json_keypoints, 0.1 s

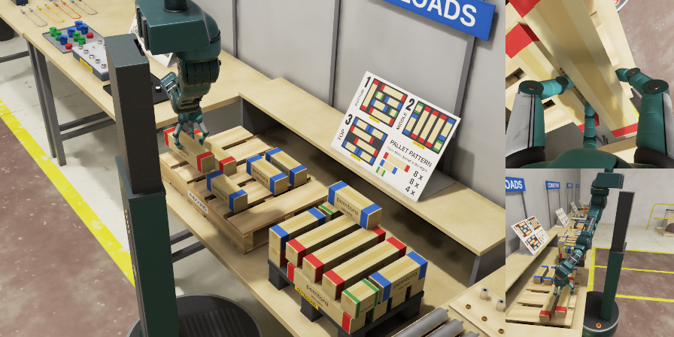R 146 441 210, -1 -7 -100, -72 69 -4, 63, tips 0 -34 151, 45 26 153, -29 17 151. Base. Camera -315 -1627 1520, 27 78 -56, 95 -33 -1
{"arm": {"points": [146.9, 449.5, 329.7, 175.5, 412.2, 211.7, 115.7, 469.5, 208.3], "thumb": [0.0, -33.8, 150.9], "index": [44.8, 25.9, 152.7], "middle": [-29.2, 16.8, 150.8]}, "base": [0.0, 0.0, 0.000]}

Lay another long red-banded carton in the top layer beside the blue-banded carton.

{"arm": {"points": [156.7, 463.9, 349.1, 179.6, 427.6, 231.9, 128.6, 472.9, 227.8], "thumb": [0.0, -23.2, 147.5], "index": [14.5, 8.1, 144.3], "middle": [-13.2, 7.6, 144.3]}, "base": [0.0, 0.0, -0.001]}
